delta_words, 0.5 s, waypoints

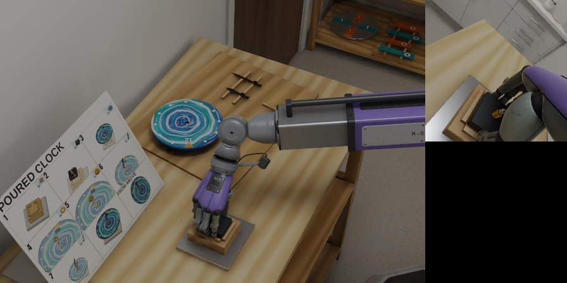R 19 1301 1043, 0 100 0, -44 0 -90, 51, tips 15 14 122, 21 79 123, 4 79 123, -12 79 120, -28 74 108. Base. Camera 1369, 0 70 71, 100 -1 0

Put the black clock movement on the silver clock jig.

R right 0 tipaway 0 open 5t500497500i500503500m500502500r500502500l500502500 B500500500
